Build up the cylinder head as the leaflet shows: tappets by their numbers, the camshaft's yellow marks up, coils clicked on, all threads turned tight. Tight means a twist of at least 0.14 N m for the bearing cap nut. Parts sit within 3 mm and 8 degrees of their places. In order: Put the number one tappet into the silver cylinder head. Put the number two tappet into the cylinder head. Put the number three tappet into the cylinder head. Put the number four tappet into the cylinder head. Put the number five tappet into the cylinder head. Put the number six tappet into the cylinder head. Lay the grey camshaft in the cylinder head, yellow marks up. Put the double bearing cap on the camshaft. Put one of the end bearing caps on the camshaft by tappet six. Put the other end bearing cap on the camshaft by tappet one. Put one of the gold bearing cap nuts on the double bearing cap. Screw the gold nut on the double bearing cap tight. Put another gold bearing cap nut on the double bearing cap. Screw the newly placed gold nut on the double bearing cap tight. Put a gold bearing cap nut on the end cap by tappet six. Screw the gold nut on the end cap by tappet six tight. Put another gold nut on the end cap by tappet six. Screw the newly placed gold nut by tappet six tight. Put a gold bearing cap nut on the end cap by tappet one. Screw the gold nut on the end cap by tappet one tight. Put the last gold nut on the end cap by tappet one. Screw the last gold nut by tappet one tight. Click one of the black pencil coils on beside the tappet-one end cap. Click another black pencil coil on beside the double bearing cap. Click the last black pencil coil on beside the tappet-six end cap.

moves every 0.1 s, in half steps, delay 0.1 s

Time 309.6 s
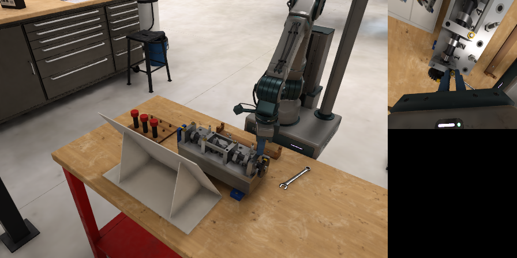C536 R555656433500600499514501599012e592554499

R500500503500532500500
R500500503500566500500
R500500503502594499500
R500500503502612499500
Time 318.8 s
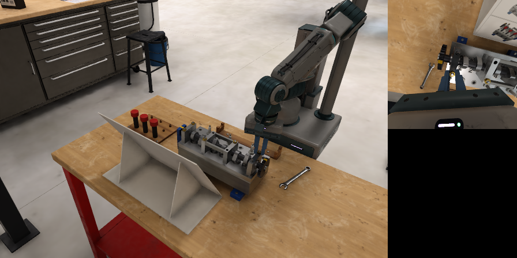C536 R554658433500600499409500542012e618562482

R500494503500550500511e530524476
R500494503500524500500
hold
hold
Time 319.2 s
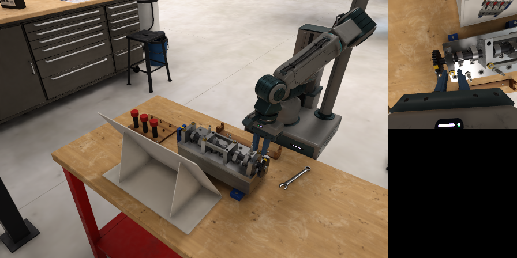C536 R554657433500600499429501570023e624567477

hold
hold
hold
R500500500501458502500
R501500502501416502500
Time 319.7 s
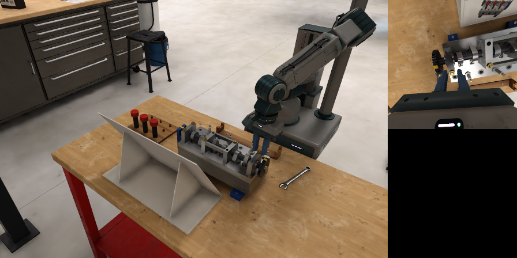C536 R554657433500600499429500570023e624567477

R498500501500394500500
R498500501502386499500
R500500500502384499500
R500500500500384500500
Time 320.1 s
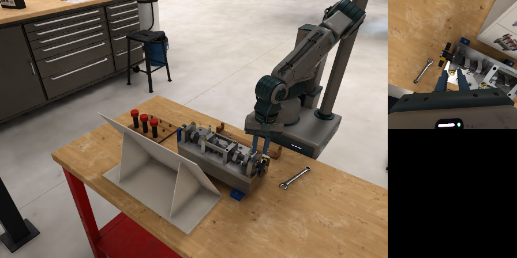C536 R554657433500600500400500504023e616561484

R500500500500382500500e466484525
R500500500500382500500
R500500500500382500500
R498500501502382499500
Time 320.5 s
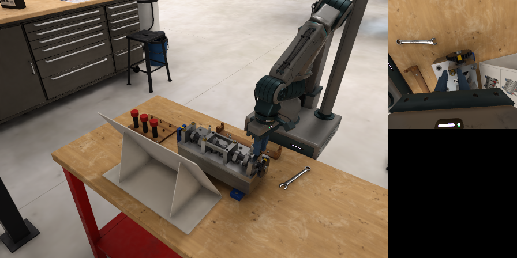C536 R554657433500600500426500432023e608557490

R500500500502382499500
R502500499500384500500e481494511
R500500500500384500500
R500500500500382500500
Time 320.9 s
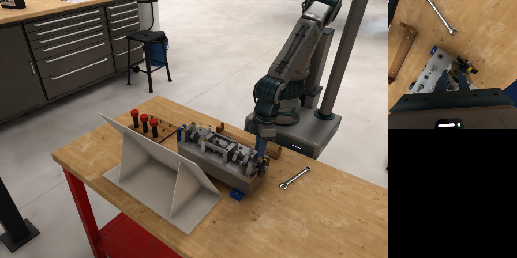C536 R554657433500600499517499401023e602555493

R500500500500382500500
R500500503503382500500
R501500502503382500500
R500500500500382500500
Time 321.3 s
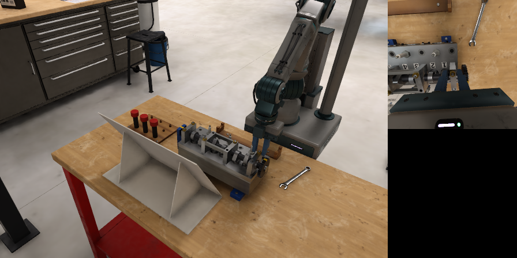C536 R554657433500600500587500451023e598554496

R500500500500382500500e491500505
R500500500500382500500
R500500500502382499500
R498500501502384499500
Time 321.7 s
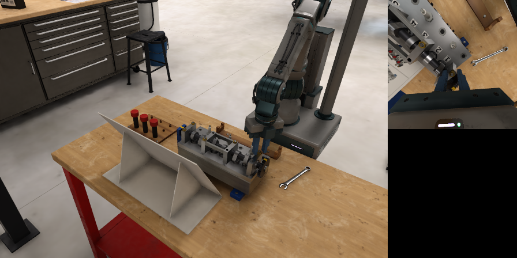C536 R555657433500600500593501537023e595554497

R500500500500384500500
R500500500500390500477
R500500500500430500500
hold
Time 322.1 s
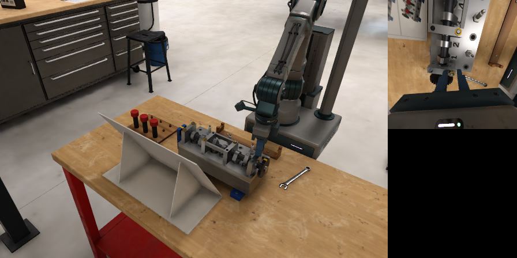C536 R554657433500600499532501595013e592554498

hold
hold
hold
R500500503500528500500
R500498503500560500500
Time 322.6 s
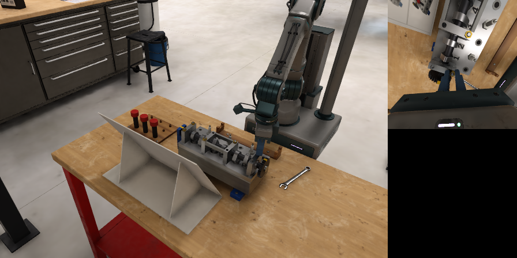C536 R554657433500600499521501598012e592554499

R500498503500588500500e515500492
R500498503500606500500
R500498503500614500500
R500498503500614500500
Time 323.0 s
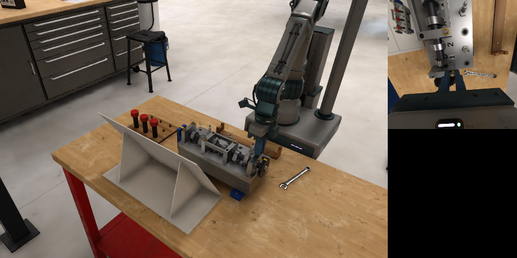C536 R554657433500600499572501569012e594554497

R500498503500614500500
R500498503500616500500
R500498503500616500500
R500498503500616500500e519504491
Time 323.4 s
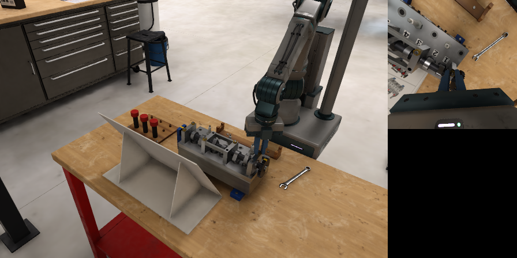C536 R554657433500600500600500503012e596554496

R500498503500614500500
R500498503500614500500
R500498503500616500500
R500498503498616501500
